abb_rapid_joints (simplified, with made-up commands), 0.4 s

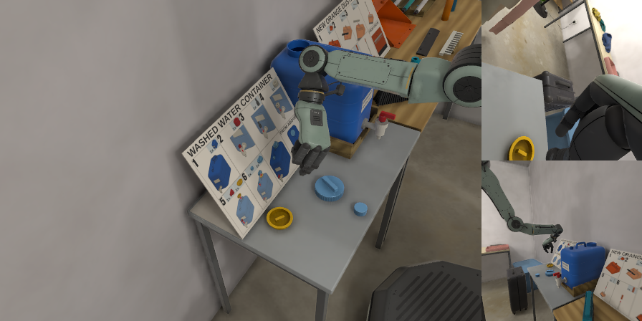R joints -19 17 70 42 -99 -140, 477 282 184, 19 36 -91, -89 46 0, 9, tips 20 36 149, 21 76 150, 8 53 89, -13 49 80. Torso joints 834. Camera -21 787 935, 59 -38 -71, -62 -77 -10
MoveAbsJ [-18.6,17.4,70.4,41.8,-99.1,-139.8], v10, fine, tool0;
g_MoveTo 9.0;
Set_thumb [19.8,36.2,148.6];
Set_index [20.9,75.7,150.4];
Set_middle [8.3,52.9,89.1];
Set_ring [-13.4,48.6,79.6];
Set_torso [833.8];

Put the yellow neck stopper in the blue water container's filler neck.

MoveAbsJ [-25.7,26.7,54.0,41.6,-94.8,-146.4], v200, fine, tool0;
g_MoveTo 8.8;
Set_thumb [19.6,37.0,148.1];
Set_index [20.8,76.0,150.5];
Set_middle [8.2,52.9,89.2];
Set_ring [-13.3,48.5,79.0];
